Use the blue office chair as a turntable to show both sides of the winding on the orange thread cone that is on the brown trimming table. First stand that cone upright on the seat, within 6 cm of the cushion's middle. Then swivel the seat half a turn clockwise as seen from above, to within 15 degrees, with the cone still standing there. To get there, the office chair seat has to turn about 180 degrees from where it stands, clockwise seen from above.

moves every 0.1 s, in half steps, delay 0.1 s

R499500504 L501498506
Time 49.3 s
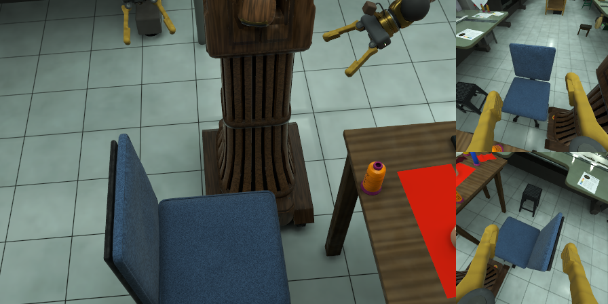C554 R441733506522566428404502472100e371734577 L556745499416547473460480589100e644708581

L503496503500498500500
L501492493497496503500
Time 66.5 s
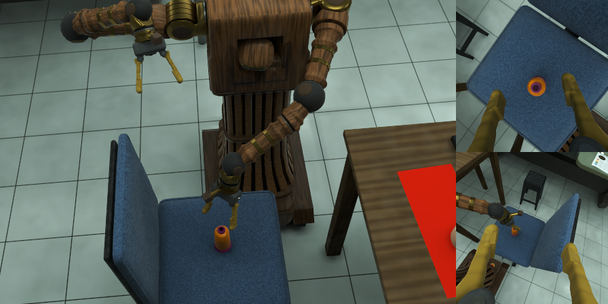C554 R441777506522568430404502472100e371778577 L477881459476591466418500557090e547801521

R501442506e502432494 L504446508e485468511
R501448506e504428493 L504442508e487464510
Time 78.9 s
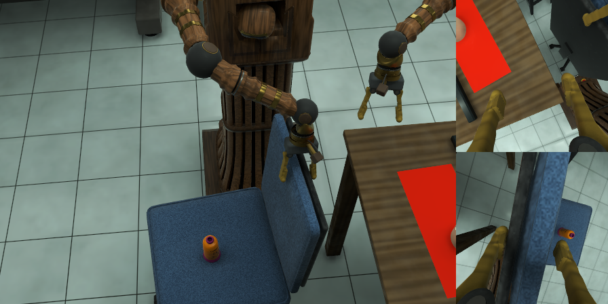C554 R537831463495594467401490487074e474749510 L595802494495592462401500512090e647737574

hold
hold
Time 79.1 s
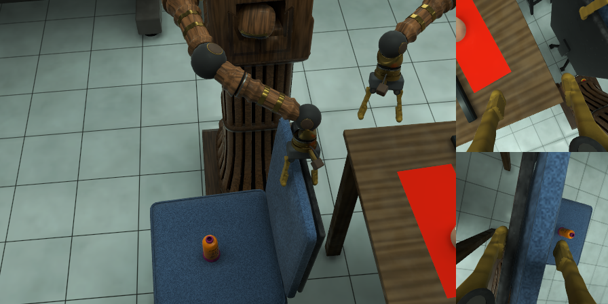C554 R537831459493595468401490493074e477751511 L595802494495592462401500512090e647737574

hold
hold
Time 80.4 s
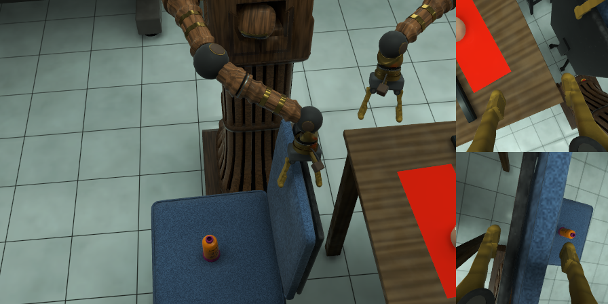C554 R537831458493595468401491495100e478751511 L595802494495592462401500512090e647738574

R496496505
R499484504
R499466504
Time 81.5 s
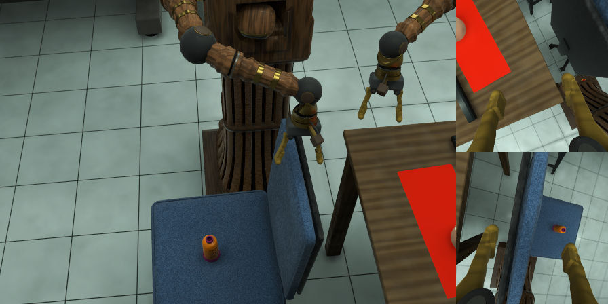C554 R535806463493594467400491495100e469734510 L595802494495592462401500512090e647738574

R478478526
R487488515
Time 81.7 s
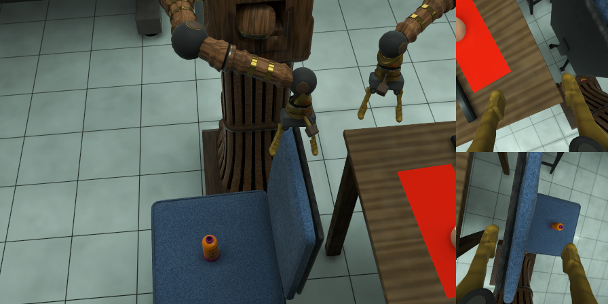C554 R532803467493594467400491495100e465730510 L595802494495592462401500512090e647738574

hold
hold
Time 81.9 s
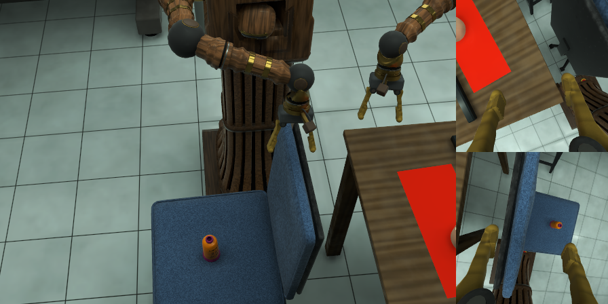C554 R530802468493594467401491495100e464729510 L595802494495592462401500512090e647738574

hold
hold
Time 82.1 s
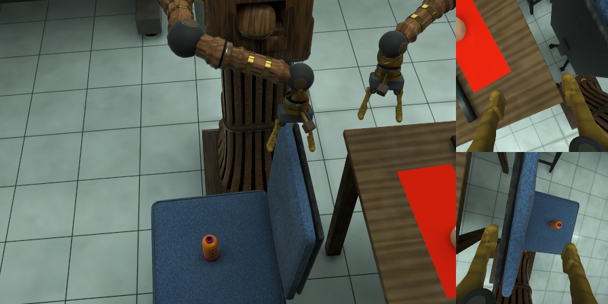C554 R530801468493594468401491495100e463729510 L595802494495592462401500512090e647738574

hold
R501498506
R499498507
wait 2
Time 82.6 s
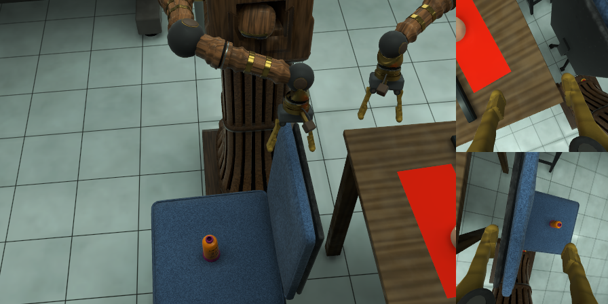C554 R530801468493594468401491495100e464729510 L595802494495592462401500512090e647738574

hold
hold
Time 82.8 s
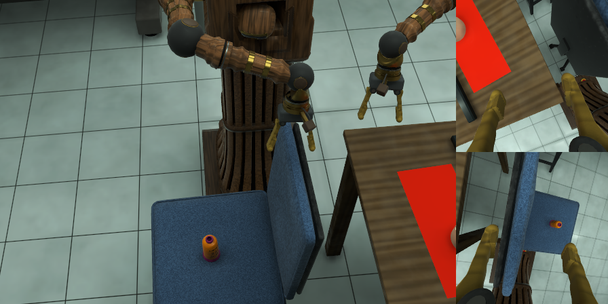C554 R530801468493594468401491495100e463729510 L595802494495592462401500512090e647738574

hold
hold
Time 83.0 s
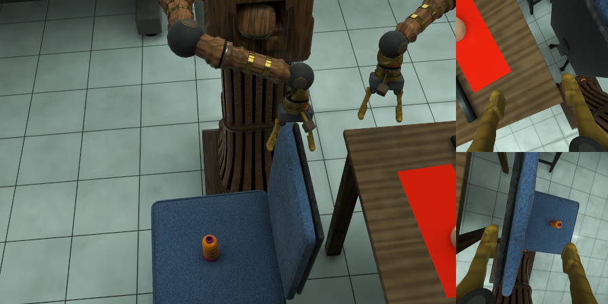C554 R530801468493594468401491495100e463729510 L595802494495592462401500512090e647738574

hold
hold
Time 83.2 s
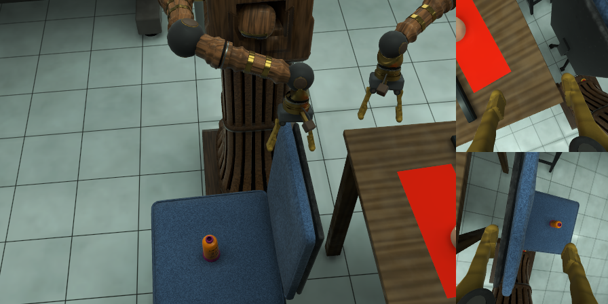C554 R530801468493594468401491495100e463729510 L595802494495592462401500512090e647738574

hold
hold
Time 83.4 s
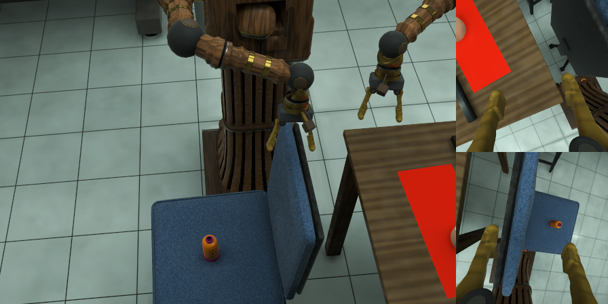C554 R530801468493594468401491495100e463729510 L595802494495592462401500512090e647737574

done
